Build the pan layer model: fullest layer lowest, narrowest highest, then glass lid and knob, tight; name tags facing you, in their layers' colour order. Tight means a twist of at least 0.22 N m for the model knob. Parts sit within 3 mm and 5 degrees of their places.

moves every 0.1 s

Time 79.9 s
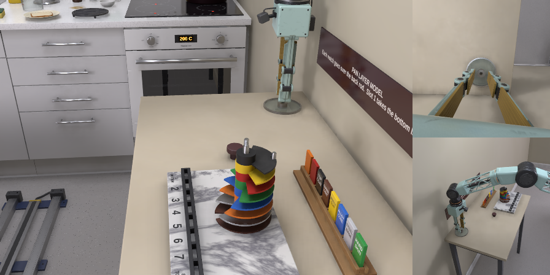C528 R549608529500600499503501600042e443489490

R500511500
R500514500
R500511500
R500506500
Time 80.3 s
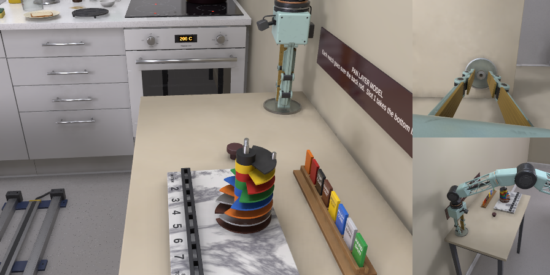C528 R549613529500600499503501600042e444492490

hold
hold
R500499500501500500474
R500500500
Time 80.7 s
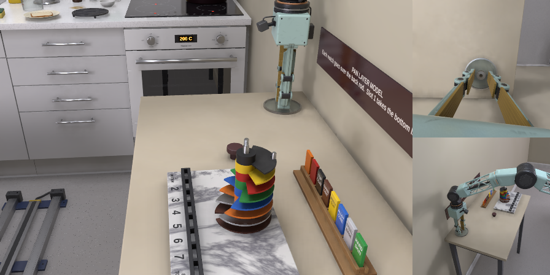C528 R549613529500600500503500600042e444492490

R500500500500500500500
hold
R500500500
hold
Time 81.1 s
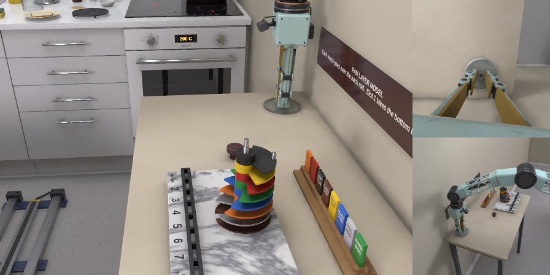C528 R549613529500600500503500600027e444492490

hold
hold
R500490500
R500479498
R497468491
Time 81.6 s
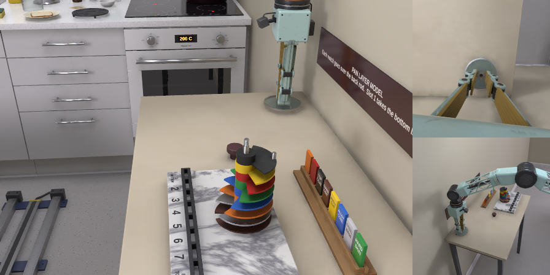C528 R549609529500600500503500600027e443489490

R495465482
R491468468
R488476455
R485482447
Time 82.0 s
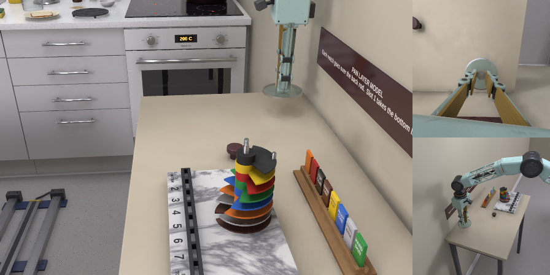C528 R546597516501600500502500600027e439473482

R484481445
R484480445
R484482444
R484482444
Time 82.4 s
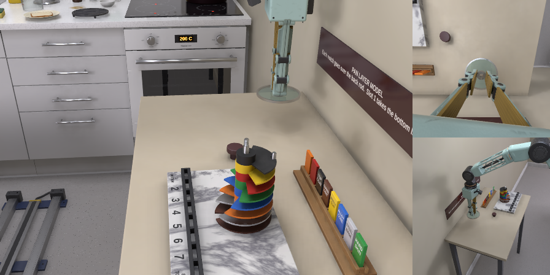C528 R539589493501600501503499600027e433457467

R484482444
R484481444
R484482444
R484482444
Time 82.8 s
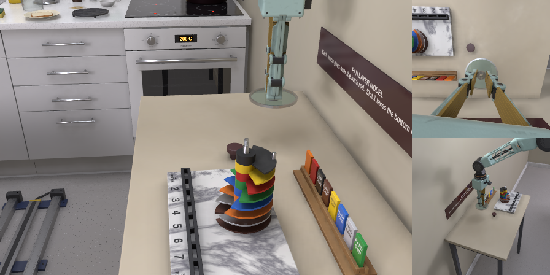C528 R533583472501600501502499600027e426445454

R484482444
R484482444
R484482444
R485482444
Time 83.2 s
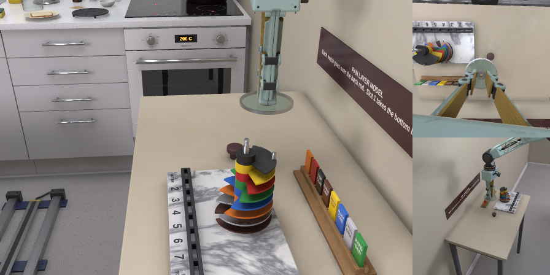C528 R526575448501600501502499600027e419436440

R485482444
R485483444
R484483444
R484486444
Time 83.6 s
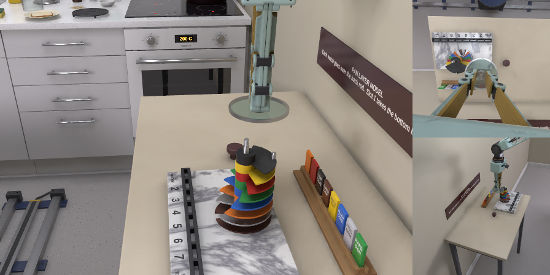C528 R518567421501600501502499600027e412429428

R485490446
R487495455
R491499466
R495506481
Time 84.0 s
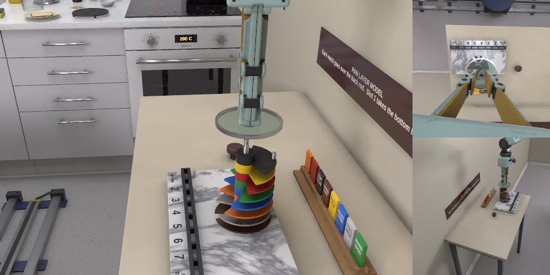C528 R512564401500600501503499600027e408427418

R499511492
R500509499
R500503501
hold
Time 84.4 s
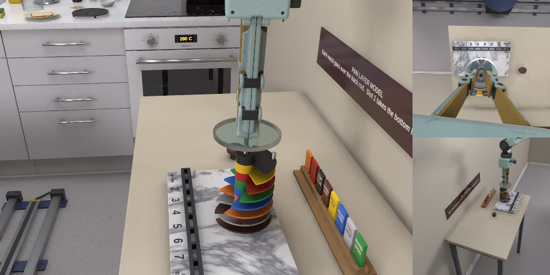C528 R512568399500600500502500600027e409428417

hold
R500505500
R500510500
R500513500
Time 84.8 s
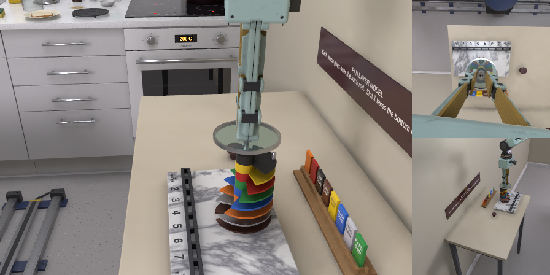C528 R512569399500600500503500600027e410428417

R500512500
R500511500
R500510500
R500506500
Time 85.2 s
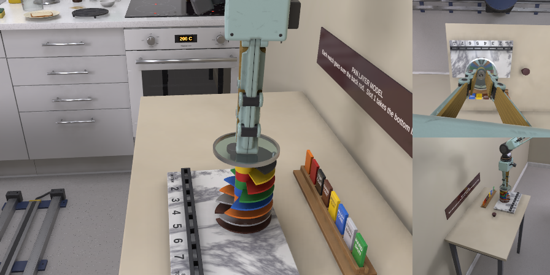C528 R512575399500600500503500600027e412430417

R500502500500500499515
hold
R500500500500500500500
hold
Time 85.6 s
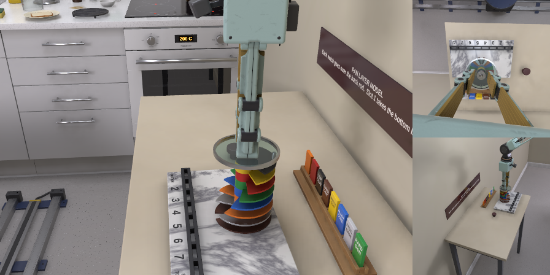C528 R512576399500600500503500600042e412430417

hold
hold
R500490501
R500480502500499500509
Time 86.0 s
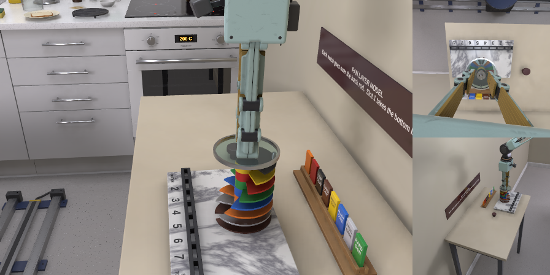C528 R512575399500600500503500600042e412430417

R499474508500495500500
R500477516500491500500
R500487530500485501500
R500497541500478501500
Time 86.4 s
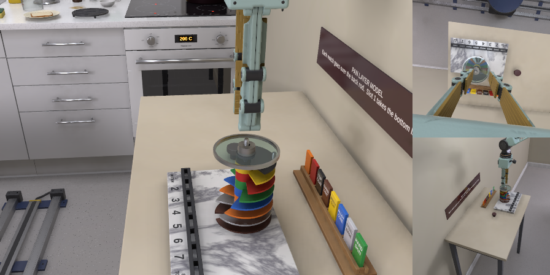C528 R512565406500600500489500599051e408426421

R501507552500471500500
R500512556500468500500
R499521554500467500500
R500531550501467500500
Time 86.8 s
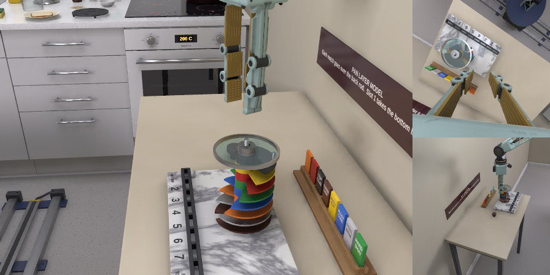C528 R512570429500600499446501584051e410426433

R500538546501467500500
R499541544501468500500
R499542542501469500500
R500539539502471500500
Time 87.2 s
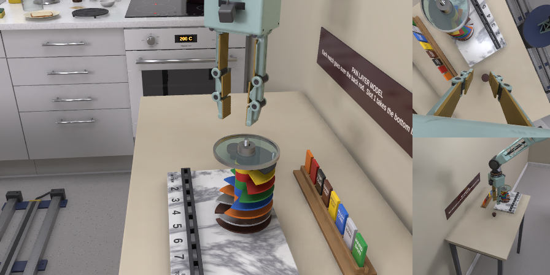C528 R511587448500600499413500549051e417433444

R500537530502477500500
R500533520501485499500
R500527509501493499500
R500520503501498499500
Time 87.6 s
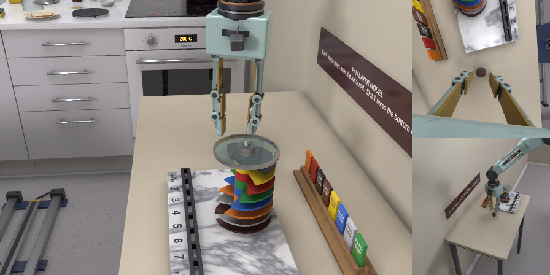C528 R511601458499600499403500526051e423440449

R500511500
R500502500501500499500
hold
hold
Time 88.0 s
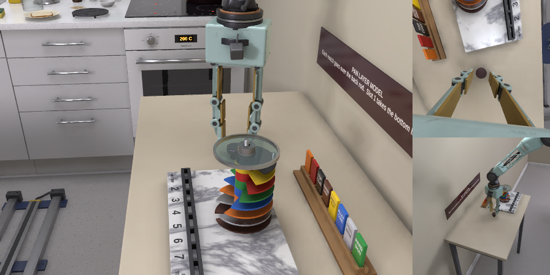C528 R511604458500600500403500525051e423441449

R500508500
R500515500
R500519500
R500516500
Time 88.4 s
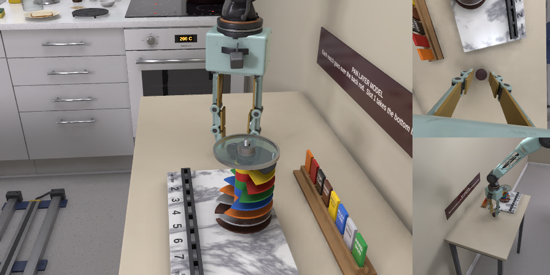C528 R511609458500600500403500525051e426444449

R500509500
hold
hold
R500500500500500500474
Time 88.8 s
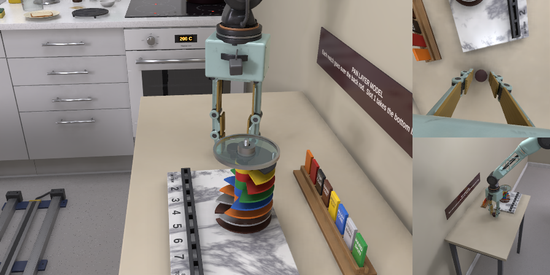C528 R511611458500600500403500525051e427445449

hold
hold
hold
hold
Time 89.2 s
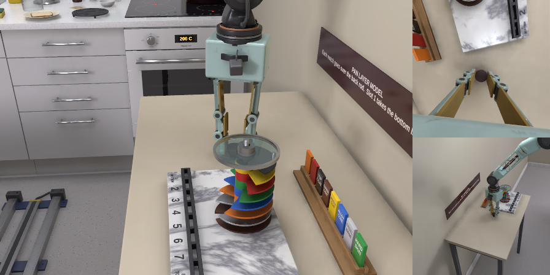C528 R511612458500600500403500525036e427445449

hold
hold
hold
R500489500
R500478499500499500500
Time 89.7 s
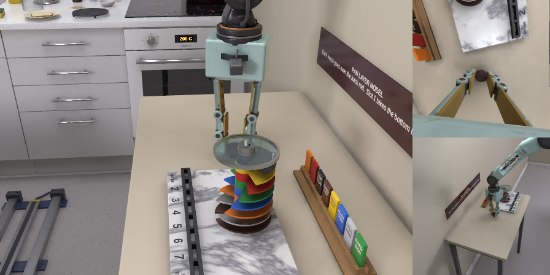C528 R511611458500600500403500525035e426444449

R500464493500495500500
R500458486500489500500
R500454475500480501500
R500455465500472501500
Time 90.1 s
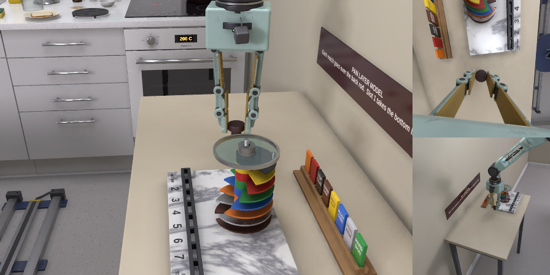C528 R511593452501600500400501508035e418435445

R501458459500468501500
R500458458500467501500
R500458458499467501500
R500460457499467501500
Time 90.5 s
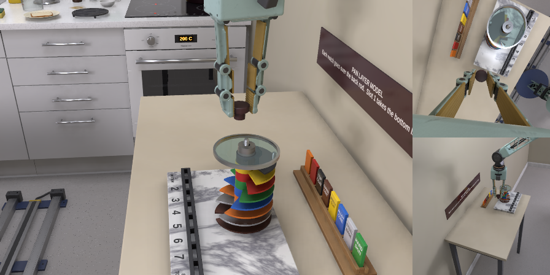C528 R512574435501600501408501460035e411427435

R500467454499467501500
R500476450499467500500
R500486447499468500500
R500493448499470500500
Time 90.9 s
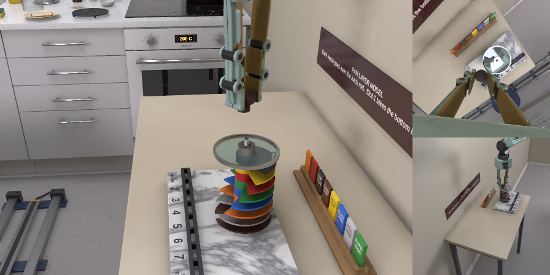C528 R511563414500600502438501422035e407425424

R501499457498476500500
R500502469498483500500
R500508483498490500500
R500512493
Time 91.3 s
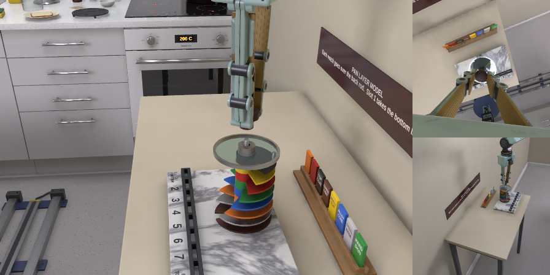C528 R512563400500600501461501408035e408426417

R501509499499499500500
hold
hold
hold
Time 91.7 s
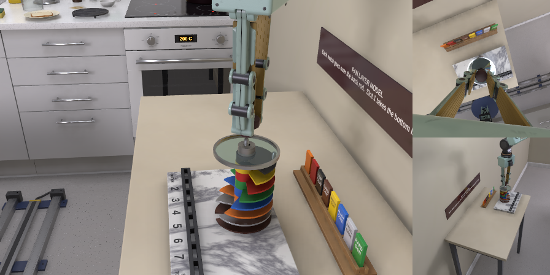C528 R512566399500600500463500407035e409427417

R500501500
R500502500
R500504500
R500505500
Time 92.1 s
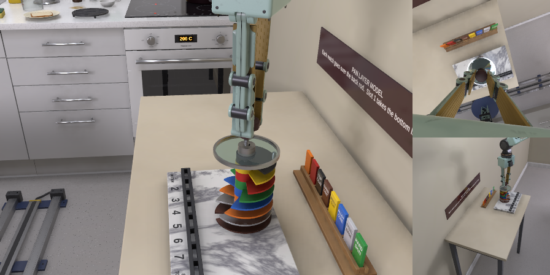C528 R512567399500600500463500407035e409427417

R500505500
R500505500
R500505500
R500505500
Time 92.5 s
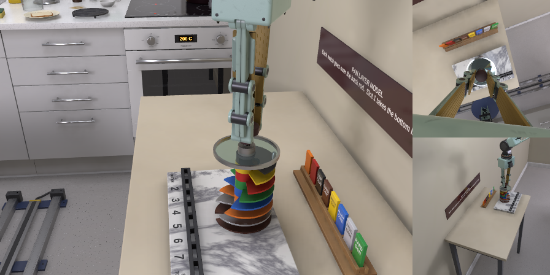C528 R512569399500600500463500407035e410428417

R500504500
R500504500
hold
hold
R500504500500511500500
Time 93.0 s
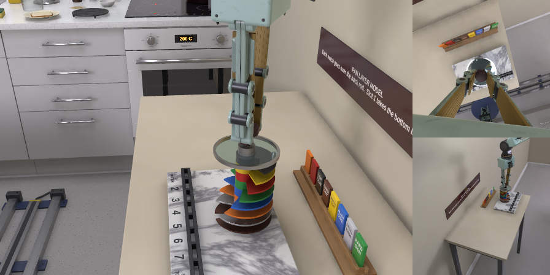C528 R512569399500600500461500408035e410428417

R500504500500523500500
R500504500500532500500
R500504500500537500500
R500504500500540500500
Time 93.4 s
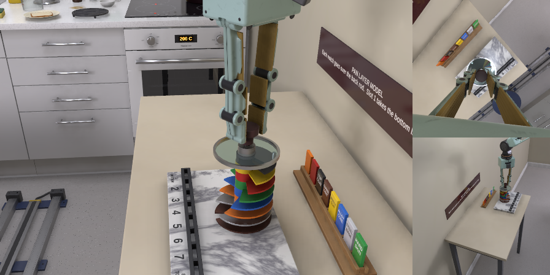C528 R512569399500600500422500437035e410428417

R500504500500541500500
R500504500500541500500
R500504500500541500500
R500504500500541500500
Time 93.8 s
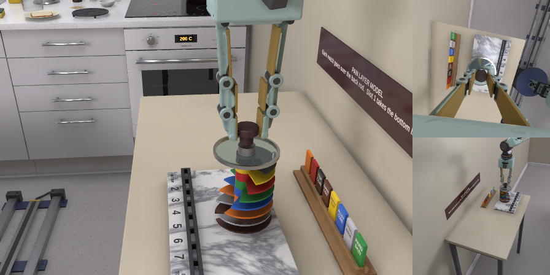C528 R512569399500600500400500493035e410428417

R500504500500540500500
R500504500500540500500
R500504500500541500500
R500504500500541500500
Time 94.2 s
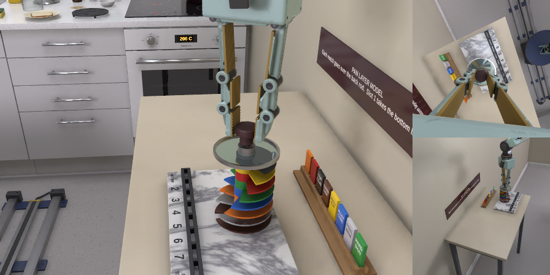C528 R512569399500600500410500544035e410428417

R500504500500541500500
R500504500500541500500
R500504500500541500500
R500504500500541500500
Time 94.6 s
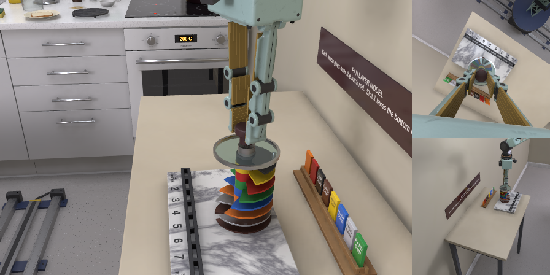C528 R512570399500600500458500591035e410428417

R500504500500540500500
R500504500500540500500
R500504500500541500500
R500504500500541500500
